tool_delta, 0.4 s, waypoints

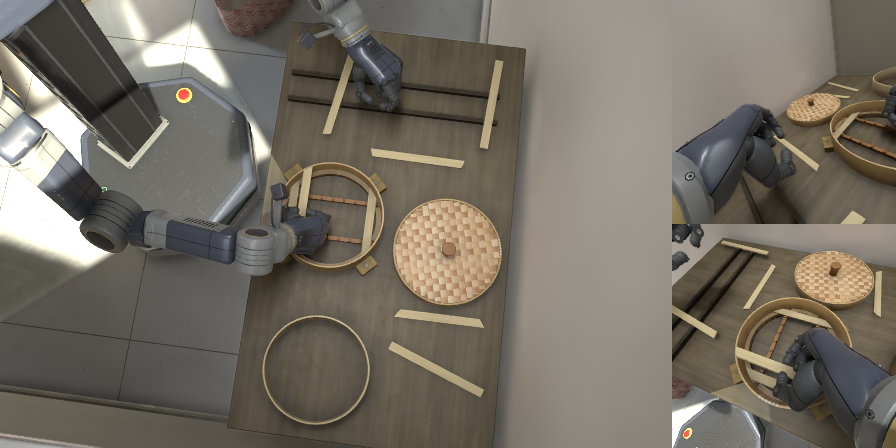R -83 1403 342, -21 80 56, 95 30 -7, 5, tips 18 32 106, 18 60 108, 6 44 68, -10 41 61, -21 40 55. L 68 1329 532, 7 86 -50, -77 36 52, 8, tips 18 -30 106, 18 -64 108, 6 -43 74, -10 -40 66, -21 -39 60. Base. Camera 1463, -1 98 22, 100 1 0

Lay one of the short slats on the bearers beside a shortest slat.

R482508529501501500498t500501499i501497499m500500501r500500500l500500500 L500500500500500500499t500501500i500500500m500500500r500500500l500500500 B500500500
